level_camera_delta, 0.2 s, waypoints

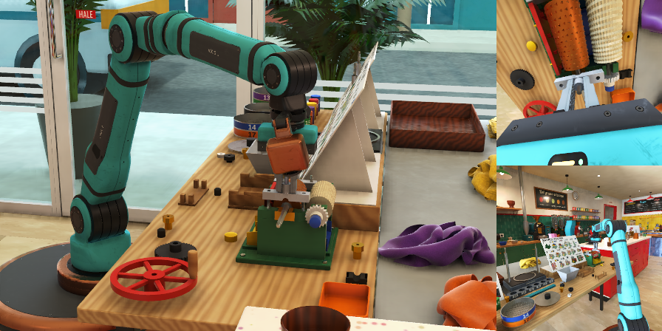R 79 472 1389, 0 100 1, 98 0 -20, 17. Base. Camera 1414, 0 30 96, 100 -1 0

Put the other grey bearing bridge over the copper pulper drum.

R500516501500500500483 B500500500
